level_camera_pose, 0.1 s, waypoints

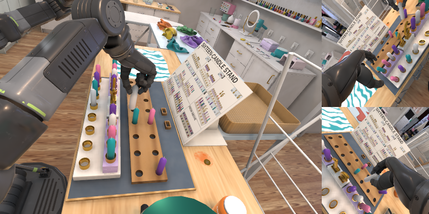R -17 292 426, 0 100 0, 82 0 57, 12, tips 15 33 124, 24 59 125, 6 60 125, -9 41 57, -21 41 52. L -170 291 710, 0 100 0, -97 0 26, 70, tips 15 -4 124, 24 -89 125, 6 -89 125, -10 -40 66, -21 -39 59. Base. Camera 508, 13 62 77, 98 -20 0
R496573356500600500582500557012t500500500i500500500m500500500r500500500l500500500 L458573427500600500403500526070t500500500i500500500m500500500r500500500l500500500 B500500500

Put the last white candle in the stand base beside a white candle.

R490568358500600499582501557000t501513496i498493497m501494497r499501498l500501498 L458573427500600500404500527070
